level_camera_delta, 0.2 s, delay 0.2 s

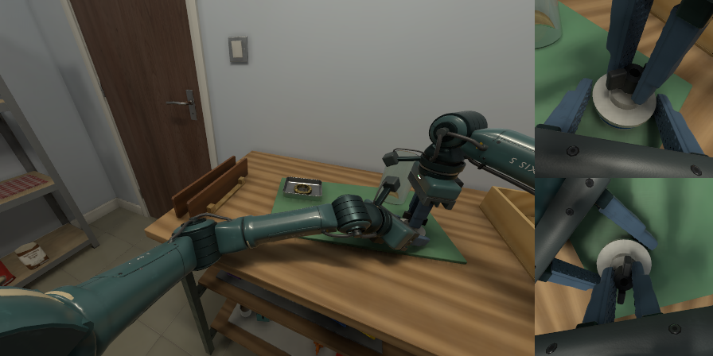R 338 312 357, 0 100 1, 30 -1 95, 17. L 335 344 357, 85 45 28, 31 1 -95, 66. Base. Camera 1196, 0 50 87, 100 0 0

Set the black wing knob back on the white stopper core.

R500506500500508500491 L500500500500500500480
